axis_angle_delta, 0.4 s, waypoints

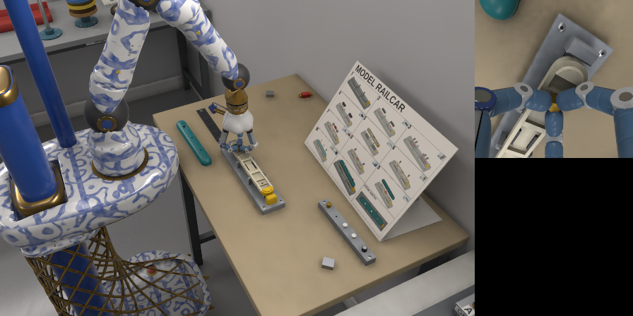R 396 -66 54, 0 0 -100, 100 0 0, 7, tips 0 -11 131, 10 6 132, -10 6 131. Base. Camera -10 -1011 950, 29 68 -67, 91 -42 -3

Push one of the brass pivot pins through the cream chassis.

position: 0.0 0.0 -0.7; rotation: 0.05 0.17 -0.98 0.5; gripper: 0.0; thumb: 0.0 0.7 -0.5; index: -1.1 -0.7 -0.9; middle: 1.2 -0.7 -0.9
base: 0.0 0.0 0.0
